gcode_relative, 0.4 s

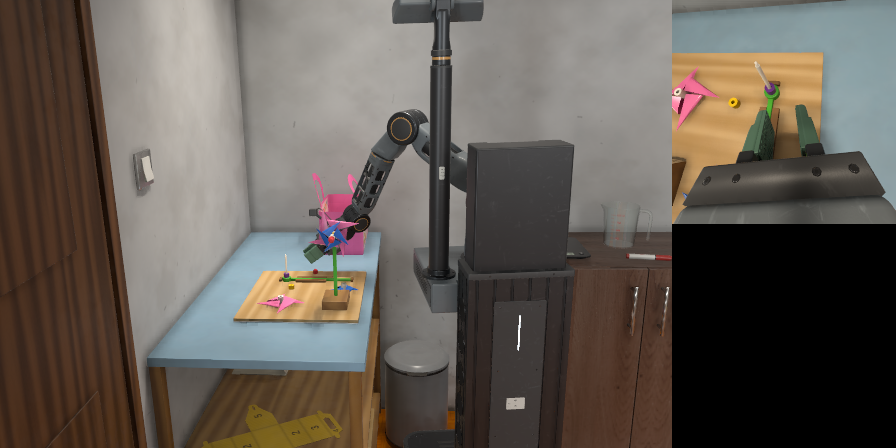R 279 508 83, -7 80 -59, 100 9 1, 30. Base. Camera -1595 466 700, 96 -2 -27, -3 -100 -3

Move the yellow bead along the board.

G91 G1 X-71.4 Y40.2 Z9.3 A-1.0 B0.0 C5.1 S35.5
